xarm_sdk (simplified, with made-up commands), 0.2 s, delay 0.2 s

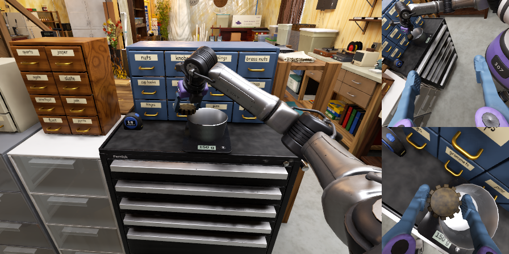R 620 -488 1090, 54 -22 -81, -38 -93 0, 59. L 380 40 1309, -7 -82 -57, -98 16 -11, 100. Camera 109 -60 1370, 66 -58 -48, -66 -75 0
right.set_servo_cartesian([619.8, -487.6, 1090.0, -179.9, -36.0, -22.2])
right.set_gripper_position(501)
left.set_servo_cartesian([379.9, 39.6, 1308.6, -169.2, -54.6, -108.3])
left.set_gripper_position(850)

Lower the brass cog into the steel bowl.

right.set_servo_cartesian([574.3, -542.5, 1059.7, -179.7, -35.5, -24.8])
right.set_gripper_position(386)
left.set_servo_cartesian([379.7, 39.7, 1308.7, -169.2, -54.5, -108.3])
